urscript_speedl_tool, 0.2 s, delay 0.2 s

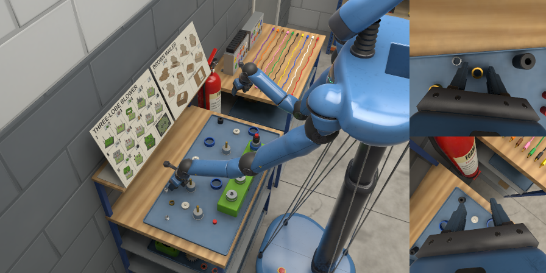R 165 1330 1643, -17 91 39, 91 0 41, 55. L -173 1535 1174, -33 91 26, 63 0 78, 43. Base. Camera 1557, -1 71 70, 100 2 0

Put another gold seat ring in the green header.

speedl(in_tool([0.000, 0.000, 0.000, 0.00, 0.00, 0.00]), a=5) # right
rq_move(106) # right
speedl(in_tool([0.000, 0.000, 0.000, 0.00, 0.00, 0.00]), a=5) # left
rq_move(198) # left
set_base([0.000, 0.000, 0.00])
